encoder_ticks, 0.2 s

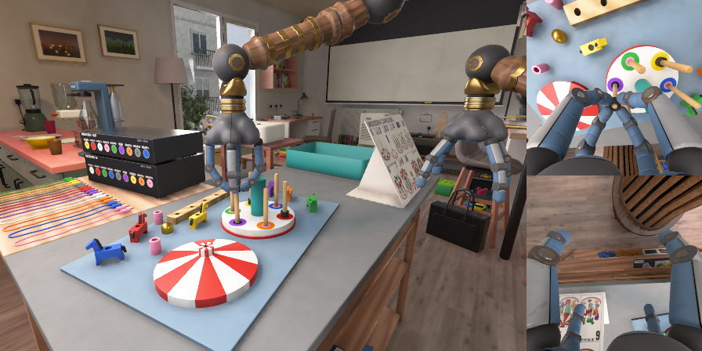R joints 51 -19 -74 118 -20 -111 -75, 407 10 130, 0 0 -100, 0 100 0, 195, tips 0 -110 179, 109 0 179, 0 109 179, -109 0 179. L joints -6 73 119 109 -63 -70 66, 393 598 129, -1 0 -100, 100 -2 -1, 18, tips 0 20 176, 18 0 175, 0 -18 175, -19 0 175. Torso joints 548. Base. Camera -259 548 346, 96 -3 -28, -3 -100 0
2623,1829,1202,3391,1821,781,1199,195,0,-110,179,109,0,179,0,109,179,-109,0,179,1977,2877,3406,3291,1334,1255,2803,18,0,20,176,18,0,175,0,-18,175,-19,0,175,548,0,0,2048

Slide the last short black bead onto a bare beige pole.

2623,1829,1202,3391,1820,781,1199,195,0,-110,179,109,0,179,0,109,179,-109,0,179,1981,2855,3421,3262,1353,1270,2812,4,0,16,174,13,0,172,0,-12,172,-13,-1,172,548,0,0,2048
